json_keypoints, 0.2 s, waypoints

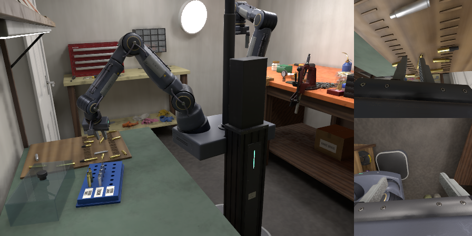R 302 -347 408, 0 0 -100, 0 -100 0, 110. L 188 575 61, 44 -26 -86, 51 86 0, 24. Base. Camera -1065 839 547, 84 -45 -31, -48 -88 -4
{"right": {"points": [302.2, -346.7, 527.9, 302.0, -281.6, 407.9, 302.1, -411.6, 407.9]}, "left": {"points": [134.3, 606.1, 164.1, 198.8, 593.6, 61.3, 176.5, 555.6, 61.4]}, "base": [0.0, 0.0, 0.000]}

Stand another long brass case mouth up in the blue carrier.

{"right": {"points": [302.4, -346.5, 527.9, 302.3, -281.5, 407.9, 302.3, -411.5, 407.9]}, "left": {"points": [163.7, 608.2, 136.6, 249.9, 584.6, 53.6, 228.0, 546.3, 53.4]}}
